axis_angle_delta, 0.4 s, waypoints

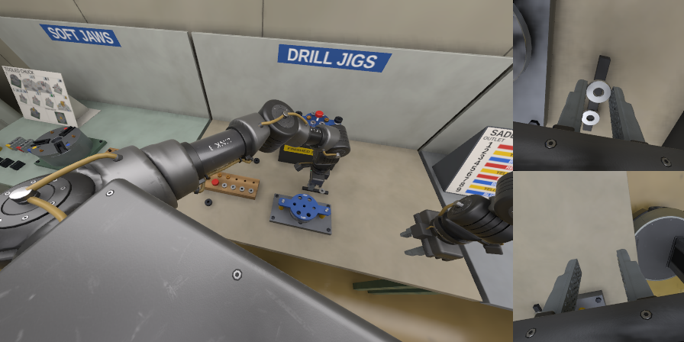R 440 -310 168, 0 0 -100, -97 -25 0, 42. L 588 6 51, 1 0 -100, 97 25 1, 27. Base. Head 28 54. Camera 115 34 712, 52 28 -81, 47 -88 0

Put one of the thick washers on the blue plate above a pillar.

right position: 0.0 0.0 0.0
left position: -5.4 2.7 7.0; rotation: -0.31 0.72 0.61 0.8; gripper: 0.0
